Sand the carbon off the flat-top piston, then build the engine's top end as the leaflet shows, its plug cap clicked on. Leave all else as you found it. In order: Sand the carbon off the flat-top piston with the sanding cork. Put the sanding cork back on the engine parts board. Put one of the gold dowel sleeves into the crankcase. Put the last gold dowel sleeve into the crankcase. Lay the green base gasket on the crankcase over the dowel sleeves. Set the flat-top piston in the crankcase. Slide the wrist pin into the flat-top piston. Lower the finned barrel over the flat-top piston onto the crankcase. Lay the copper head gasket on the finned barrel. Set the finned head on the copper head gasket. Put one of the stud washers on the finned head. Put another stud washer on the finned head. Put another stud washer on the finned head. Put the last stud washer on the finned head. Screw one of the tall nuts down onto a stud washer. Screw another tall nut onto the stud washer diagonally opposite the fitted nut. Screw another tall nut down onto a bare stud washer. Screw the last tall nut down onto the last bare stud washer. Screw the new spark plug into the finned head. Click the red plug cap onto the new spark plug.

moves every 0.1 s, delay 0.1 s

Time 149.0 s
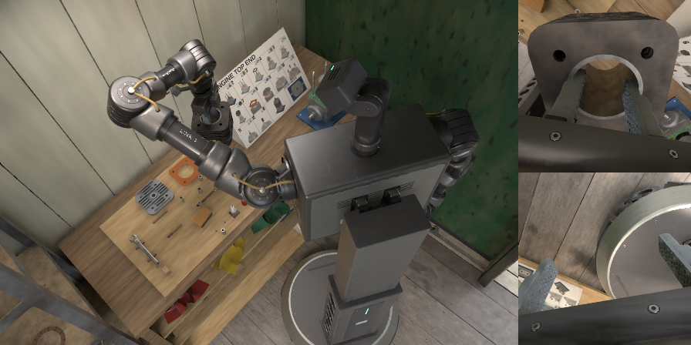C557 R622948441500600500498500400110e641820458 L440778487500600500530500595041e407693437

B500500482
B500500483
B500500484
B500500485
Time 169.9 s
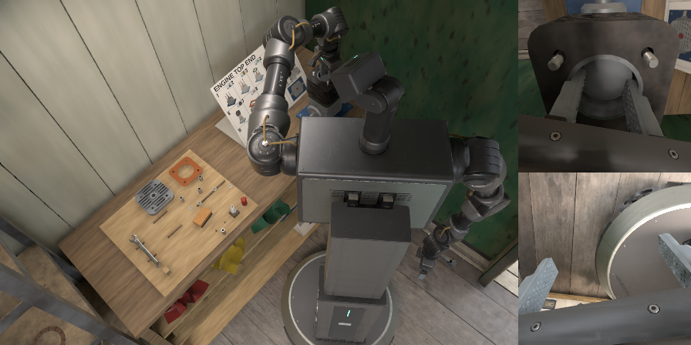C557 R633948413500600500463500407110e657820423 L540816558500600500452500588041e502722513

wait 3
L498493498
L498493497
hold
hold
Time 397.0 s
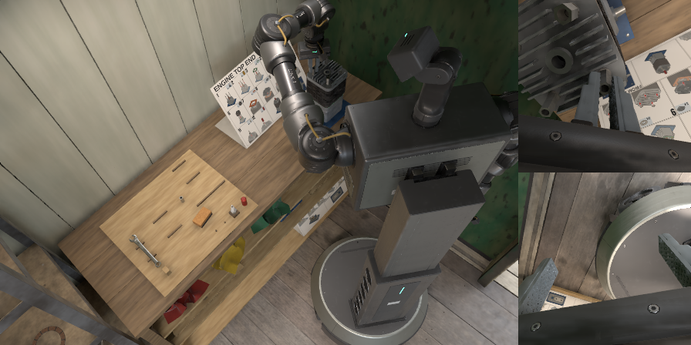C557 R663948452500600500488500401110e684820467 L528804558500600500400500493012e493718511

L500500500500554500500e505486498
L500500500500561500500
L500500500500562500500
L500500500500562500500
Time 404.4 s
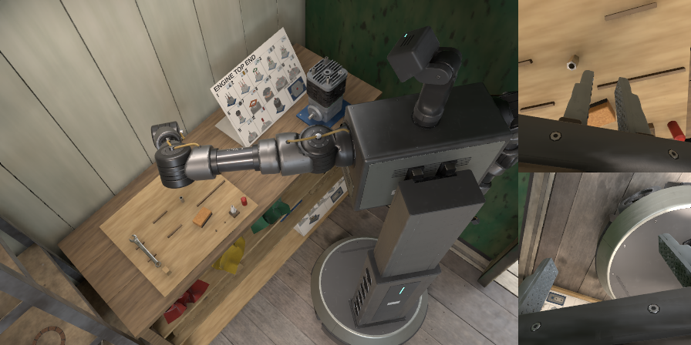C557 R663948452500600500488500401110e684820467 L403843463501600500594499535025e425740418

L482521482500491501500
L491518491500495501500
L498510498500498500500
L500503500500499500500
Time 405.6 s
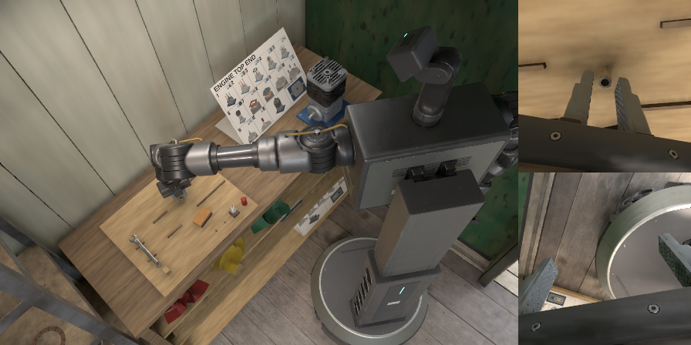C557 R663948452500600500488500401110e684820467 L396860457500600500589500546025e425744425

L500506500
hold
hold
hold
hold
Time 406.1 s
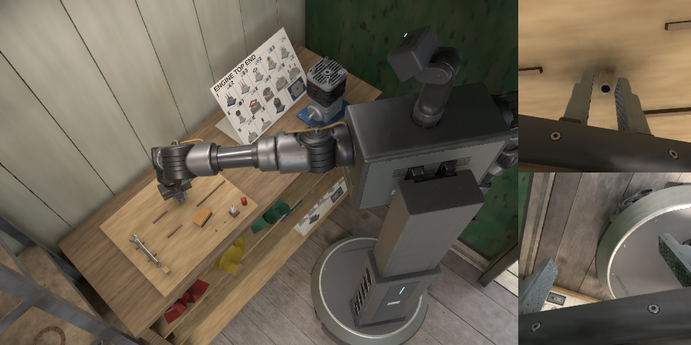C557 R663948452500600500488500401110e683820467 L396861457500600500589500546025e426746425

L500499500500500500484
hold
hold
hold
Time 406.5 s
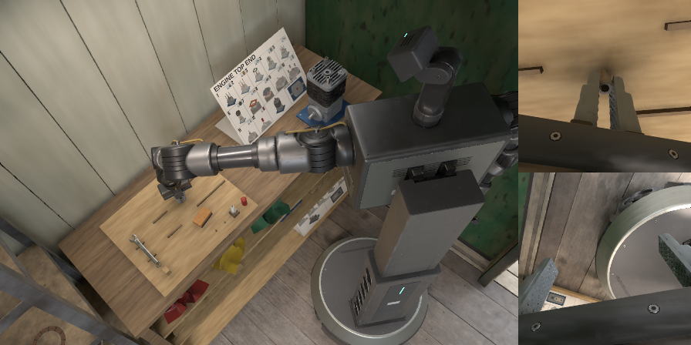C557 R663948452500600500488500401110e683820467 L396861457500600500589500546012e426746425

L501494501500499500500
L503484501500497500500
L511473507500493500500
L525465514500488500500
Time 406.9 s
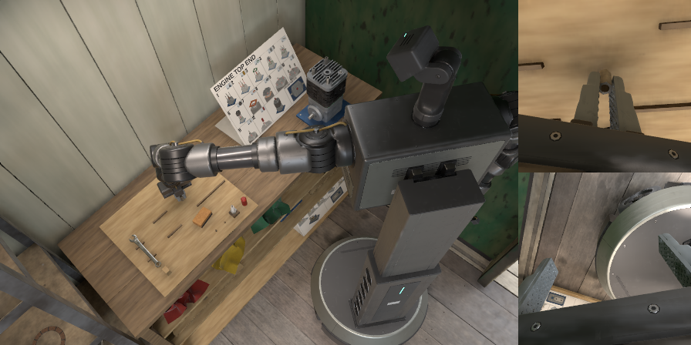C557 R663948452500600500488500401110e683820467 L397855458500600501587500550012e425743421

L538463522500483500500
L547467527500481500500
L551472530499479499500
L552474532499478499500
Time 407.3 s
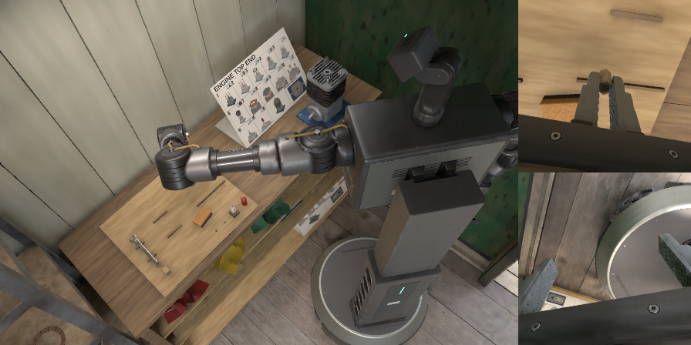C557 R663948452500600500488500401110e683820467 L414842468499600501571500570012e425740418

L553476532500477499500
L554478532500476500500
L554478531500475499500
Re500501500 L554478532500474499500e504495540
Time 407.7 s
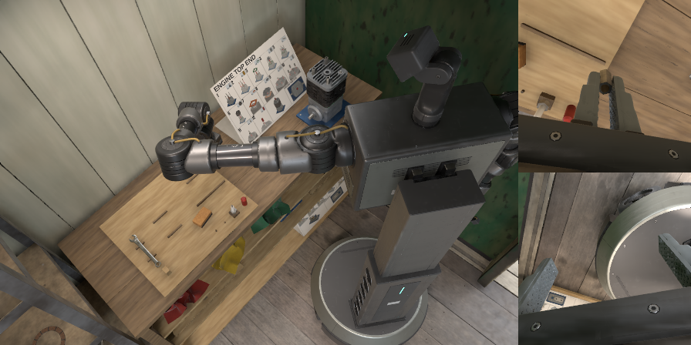C557 R663948452500600500488500401110e683820467 L435832482499600501544500590012e425739427

L555479532499473499500
L554479532499473500500
Re500500500 L554480531500473499500e514484552
L554480531500473499500e520474555
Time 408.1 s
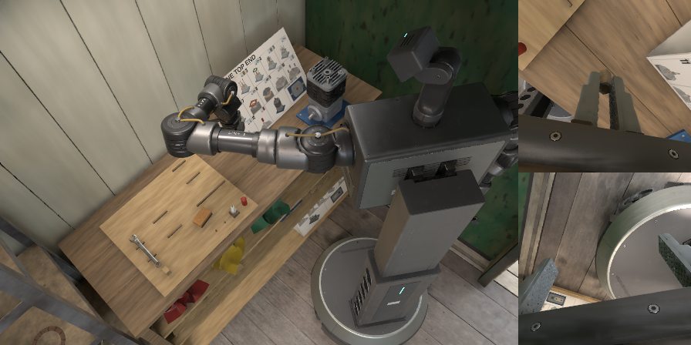C557 R663948452500600500488500401110e684820467 L457824496500600500508500600012e428736447

L554478532500472499500e523469555
L554479531500472500500e529471555
L554479532500472500500e533474553
L553480531500473499500e538473549
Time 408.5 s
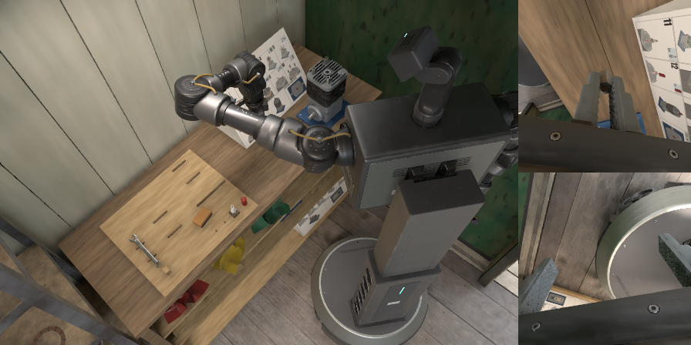C557 R663948452500600500488500401110e683820467 L479815510499600500469499595012e439724470

L554479531500473499500e539477545
L554478531500473500500e541481542
L554479531500473499500e546479539
L554479532500473499500e549477535
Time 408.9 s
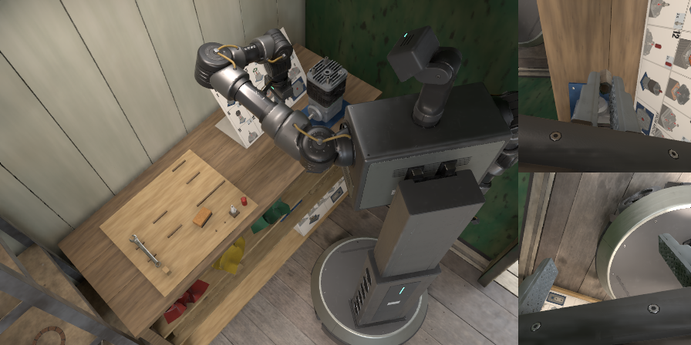C557 R663948452500600500488500401110e683820467 L500806524500600500436500577012e456714489

L554479532500474500500e550481532
L554480531500475500500e549488528
L554481531500476500500e553485524
L554481531500476500500e557484521
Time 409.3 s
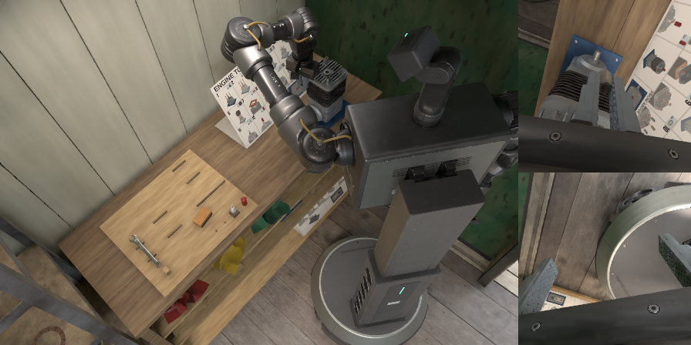C557 R663948452500600500488500401110e684820467 L522798538500600500413500549012e477708502

L554482532501478500500e558490519
L555484533501479500500e559497517
L552491531501481499500e558501514
L546498527501483499500e554508512
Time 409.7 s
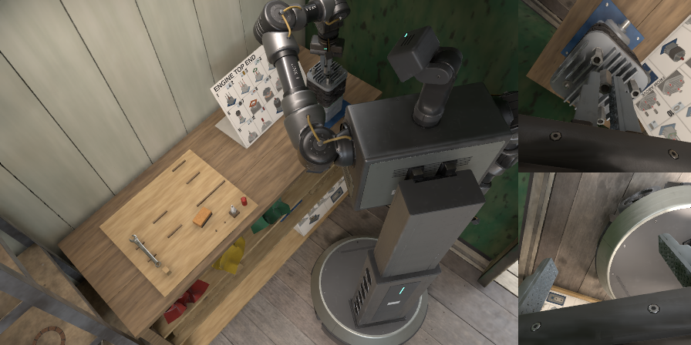C557 R663948452500600500488500401110e683820467 L544792552500600500402500521012e502705510

L534506520501487500500e542513509
L521513512500491500500e526514506
L507513506500495500500
L501508502
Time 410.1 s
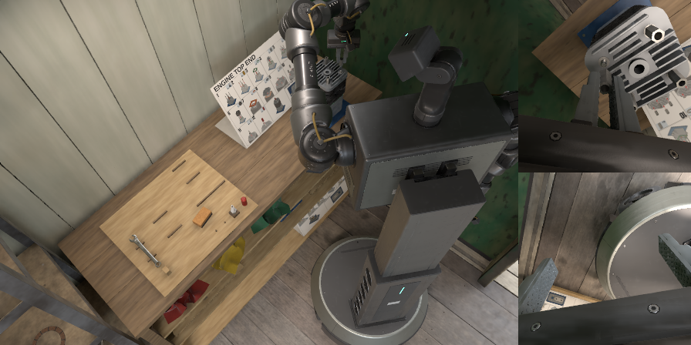C557 R663949452500600500488500401110e683820467 L554796558500600500400500507012e514710513

hold
hold
hold
L500507500
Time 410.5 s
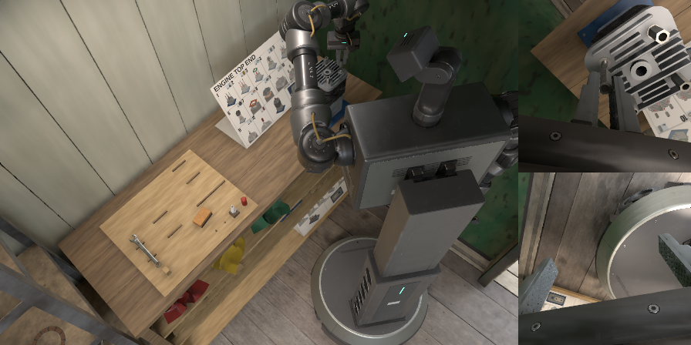C557 R663948452500600500488500401110e683820467 L553796558500600500400500506012e514710513

L500514499
L499516499
L499512500
L500509500
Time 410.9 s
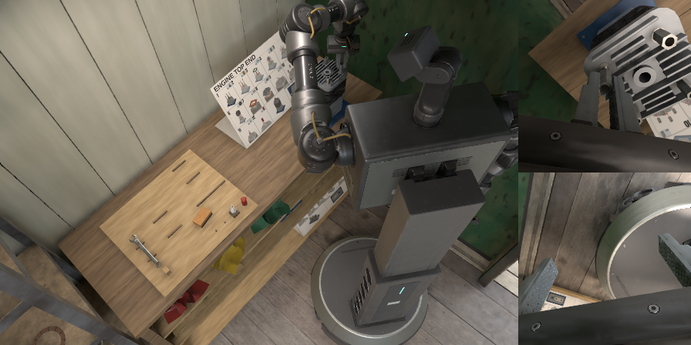C557 R663948452500600500488500401110e683820467 L553801558500600500400500506012e514713514

L500507499501504500500
L501504499501524500500
L500501500500546500500e505488497
L501501500500559500500
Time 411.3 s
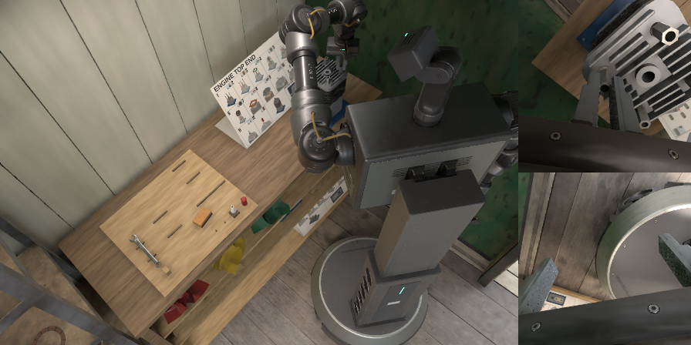C557 R663948452500600500488500401110e683820467 L554804558500600500407500538012e514713514

L501501500500562500500
L501501499500562501500
L501501499500561501500
L500501499500562500500e505492498
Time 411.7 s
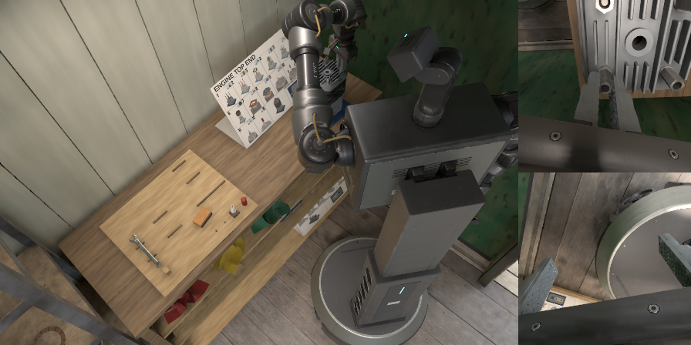C557 R663948452500600500488500401110e684820467 L554804558500600500470500595012e517708513

L500501499500561500500e501497499
L500501499500562500500e499501500
L500501499500561500500e499503501
L500501499501562500500e499501501
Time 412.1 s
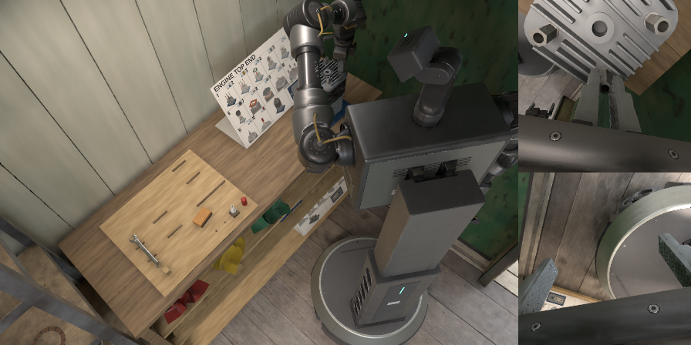C557 R663948452500600500488500401110e684820467 L554804557500600500553500585012e517707513

L500501499501562500500e499499500
L500501499501562500500e499500500
L500501499500562500500e499501500
L500501499500562500500e499500500
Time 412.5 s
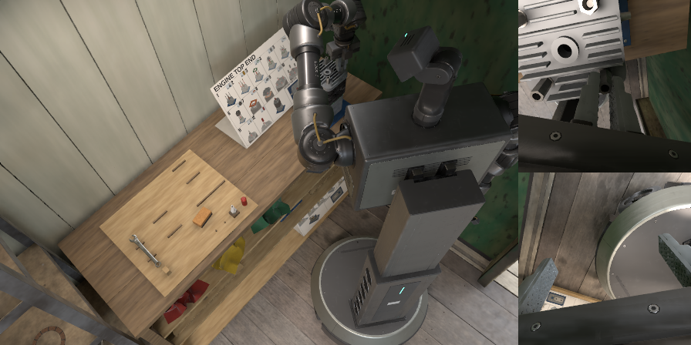C557 R663949452500600500488500401110e684820467 L553804557500600500599500514012e517707512

L500501499500561500500e500500500
L500501500500562500500e499501500
L500501500500561500500e499503501
L500501500500561500500e500502501
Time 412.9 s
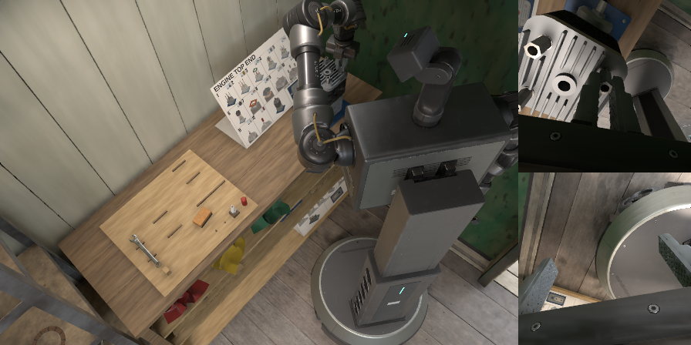C557 R663948452500600500488500401110e684820467 L553804557500600500574500433012e517707512

L500501500500561500500e499501500
L500501500500561500500e500500500
L500501500500562500500e500500500
L500501500500561500500e500502501
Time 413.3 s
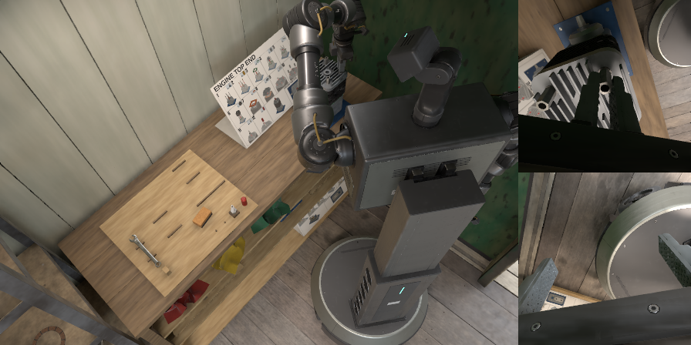C557 R663948452500600500488500401110e684820467 L553804558500600500507500400012e517707512

L500501500500558500500
L500501500500537500500
L500501500500515500500
hold
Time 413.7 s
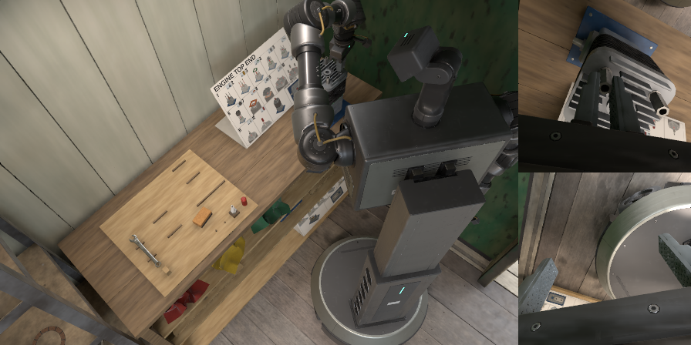C557 R663948452500600500488500401110e683820467 L553804558500600500444500417012e518706512

hold
L500501500500499500510
L500501500500499500509
hold
hold
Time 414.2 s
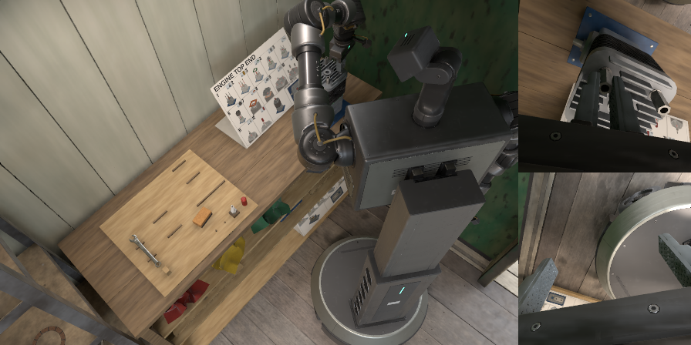C557 R663948452500600500488500401110e683820467 L553804558500600500444500417019e518706512

L500500500500495500500
L500499499500475500500
L501500499500453500500
L500500500500441500500
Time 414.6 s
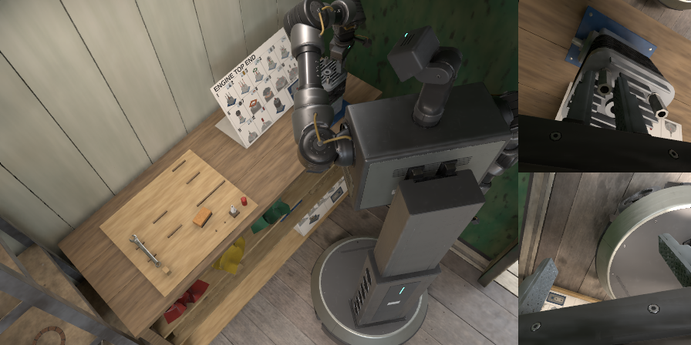C557 R663948452500600500488500401110e683820467 L553804558500600500456500410021e518707512

L500501500500439500500
L500500500500438500500
L500500500500439500500
L499500500500439500500
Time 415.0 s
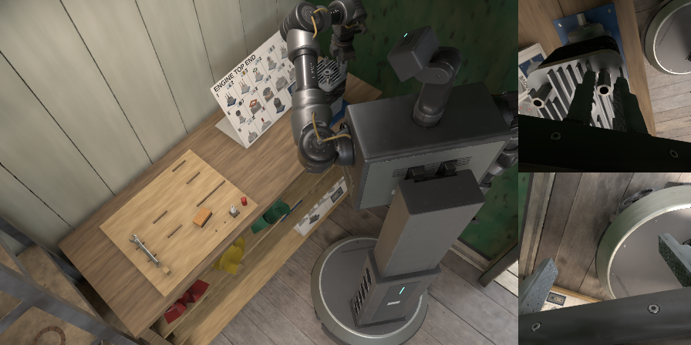C557 R663948452500600500488500401110e683820467 L554804558500600500547500412021e514714514

L500500500500438500500e498509502
L500500499500438500500e500500500
L500499500500438500500e502495499
L500499500500438500500e501499500
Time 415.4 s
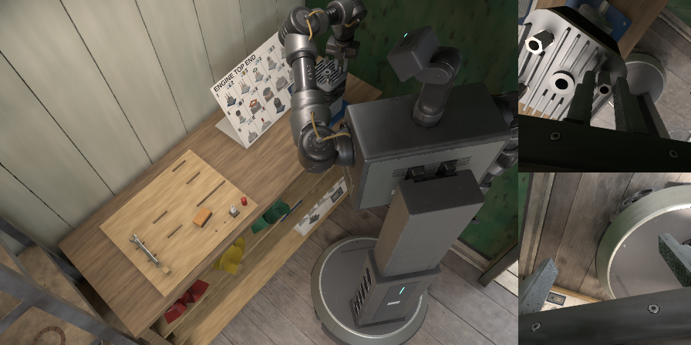C557 R663948452500600500488500401110e683820467 L553804558500600500598500480021e513715515

L500500500500439500500e501500500
L500500500500439500500e500501500
L500500500500439500500e500501500
L500500500500438500500e500500500
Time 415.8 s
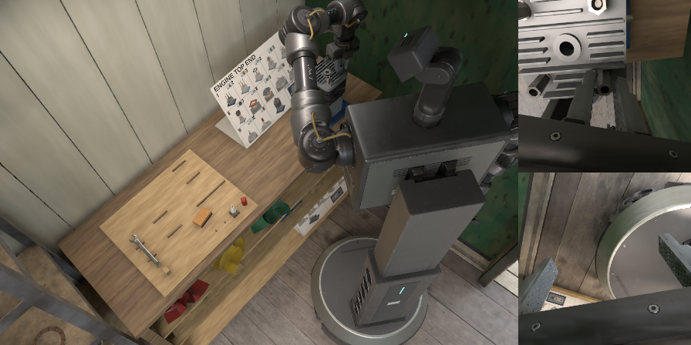C557 R663948452500600500488500401110e684820467 L554804558500600500578500562021e513716515

L500500500500438500500e501500500
L500500499500438500500e500500500
L500500499500439500500e500500500
L500499500500439500500e499498499
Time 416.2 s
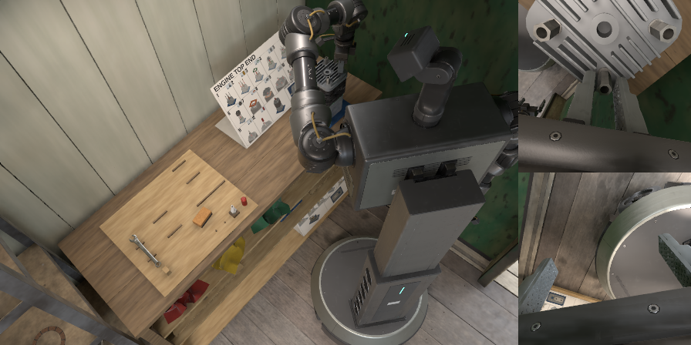C557 R663948452500600500488500401110e683820467 L554804558500600500513500599021e513716515

L500500500500438499500e500500500
L500500500500438499500e499500500
L500500500500438500500e500500500
L500500500500438500500e500501500
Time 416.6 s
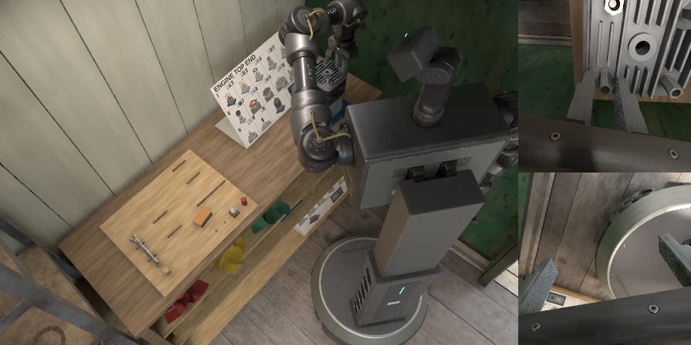C557 R663948452500600500488500401110e683820467 L554804558500600500426500567021e513716515

L500500500500442500500
L499500500500462500500
hold
hold
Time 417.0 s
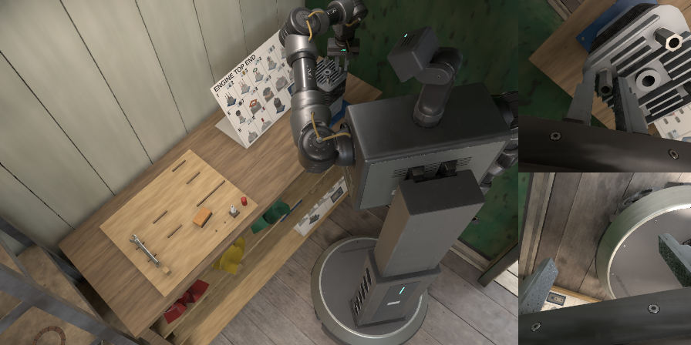C557 R663948452500600500488500401110e684820467 L554804558499600500400499509021e513718515

hold
hold
L500499499500500500488
hold
L500500500
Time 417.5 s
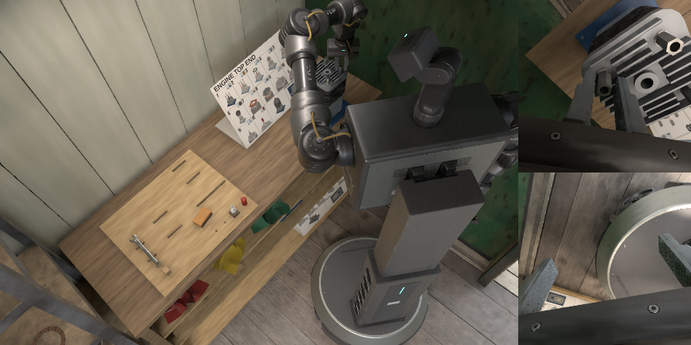C557 R663948452500600500488500401110e684820467 L553804557499600500400499507013e513718515

hold
L500500500500513500500
L500500500500536500500
L500500500500555500500e503486497
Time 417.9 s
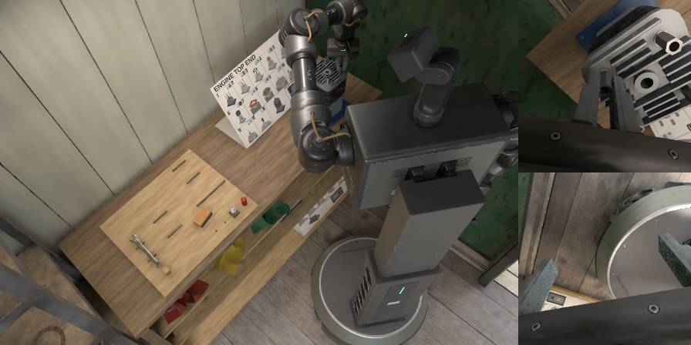C557 R663948452500600500488500401110e684820467 L553804557499600500402499519012e513717515

L501500500500561500500
L501500500500562500500
L501500500500561500500
L501500500500561500500e508485496
